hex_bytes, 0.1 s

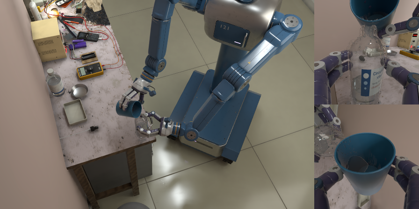R -116 1311 815, -50 59 -63, -51 -80 -33, 66, tips 0 -43 145, 12 41 147, -12 41 147. L -63 1396 791, -98 -6 17, 17 0 99, 50, tips 0 34 145, 12 -33 146, -12 -33 146. Camera 1507, 1 84 54, 100 -1 0

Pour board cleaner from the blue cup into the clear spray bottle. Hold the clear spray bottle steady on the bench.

7E97FC810835842868976800800800800800800800800800800800800800800800B84800800800800800800800800800
